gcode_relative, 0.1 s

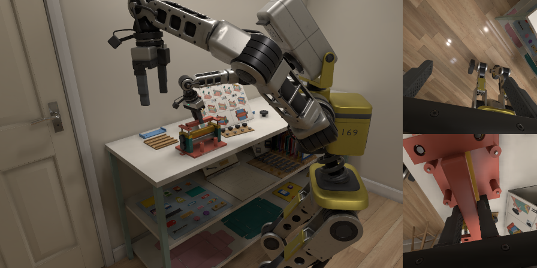R 518 -304 145, -18 -25 -95, 81 -59 0, 23. L 458 316 442, 0 0 -100, 0 -100 0, 110. Base. Camera 157 985 622, 24 -89 -38, -97 -25 -5

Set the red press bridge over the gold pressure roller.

T1 G91 G1 X-0.1 Y-0.1 Z-1.7 A0.0 B0.0 C0.0 S10.8
